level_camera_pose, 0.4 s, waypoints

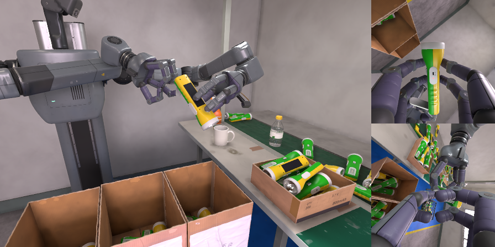R -38 114 620, 80 50 -35, 38 -86 -34, 0, tips 0 0 175, 22 13 130, -22 14 130, -22 -13 130. L 41 140 538, -70 30 -64, 30 -69 -66, 29, tips 23 23 175, 22 -25 175, -22 -20 175, -22 21 176. Camera 481, 0 34 94, 100 1 0
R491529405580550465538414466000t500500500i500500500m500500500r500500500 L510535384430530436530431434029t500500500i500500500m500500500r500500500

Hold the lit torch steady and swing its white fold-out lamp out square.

R488525406567573489558439447000t499508497 L510536385430531436529430435014t499478491i499534485m499529486r499467485
